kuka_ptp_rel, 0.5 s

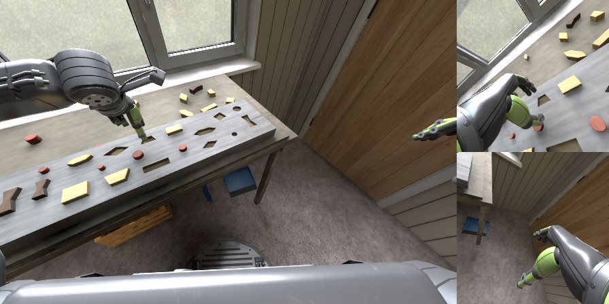R joints 115 113 -75 126 -89 91 -159, 278 -470 161, 1 0 -100, 99 -16 1, 96, tips 15 -12 123, 21 106 124, 4 106 125, -13 107 122, -28 104 102. L joints 117 55 -101 126 72 -95 96, 439 241 115, 0 0 -100, -87 -49 0, 52, tips 15 -13 124, 24 -80 125, 6 -80 126, -10 -40 66, -21 -39 59. Torso joints 241. Base. Head -2 51. Camera 95 -4 424, 63 -2 -78, -4 -100 0

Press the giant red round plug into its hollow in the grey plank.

R: PTP_REL {A1 0.01, A2 -0.07, A3 0.08, A4 -0.04, A5 0.03, A6 0.08, A7 0.03}
L: PTP_REL {A1 1.02, A2 18.55, A3 -2.10, A4 -9.23, A5 -3.58, A6 9.45, A7 -26.31}
L: GRIP(52.0)
